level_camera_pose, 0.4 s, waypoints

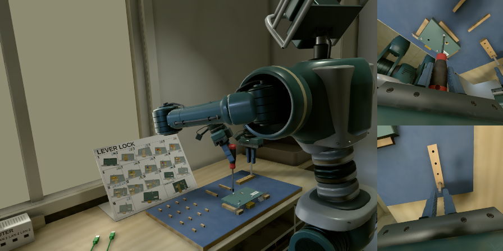R 275 443 1289, 0 100 0, -67 0 74, 16. L 152 348 1074, 40 91 -15, 34 0 94, 33. Base. Camera 550, -1 19 98, 100 7 0
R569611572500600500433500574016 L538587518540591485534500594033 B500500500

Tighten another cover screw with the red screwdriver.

L538588518540591485534500594000
